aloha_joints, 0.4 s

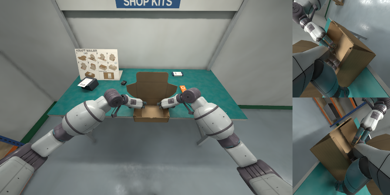R joints 39 35 -24 110 61 -71 -68, 651 -152 828, 42 -1 -91, -3 100 -3, 32, tips 21 32 153, 30 84 155, 6 84 155. L joints 50 41 -46 116 52 -56 -51, 650 72 850, 55 2 -84, 2 100 4, 54, tips 21 -21 153, 29 -96 154, 6 -95 154. Torso joints 491. Base. Head 0 48. Camera 187 0 1455, 67 0 -74, 0 -100 0
[0.877, 0.721, -0.795, 2.017, 0.901, -0.981, -0.898, 0.45, 0.021, -0.021, 0.153, 0.029, -0.096, 0.154, 0.006, -0.095, 0.154, 0.685, 0.617, -0.425, 1.924, 1.070, -1.235, -1.180, 0.27, 0.021, 0.032, 0.153, 0.030, 0.084, 0.155, 0.006, 0.084, 0.155, 0.491, 0.000, 0.000, 0.000, 0.000, 0.836]

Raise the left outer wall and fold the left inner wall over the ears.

[0.789, 0.748, -0.784, 2.081, 0.733, -0.850, -0.918, 0.39, 0.021, -0.026, 0.153, 0.030, -0.095, 0.154, 0.006, -0.090, 0.154, 0.535, 0.645, -0.386, 2.067, 0.899, -1.011, -1.241, 0.35, 0.021, 0.028, 0.153, 0.031, 0.091, 0.155, 0.006, 0.088, 0.155, 0.490, 0.000, 0.000, 0.000, 0.000, 0.834]
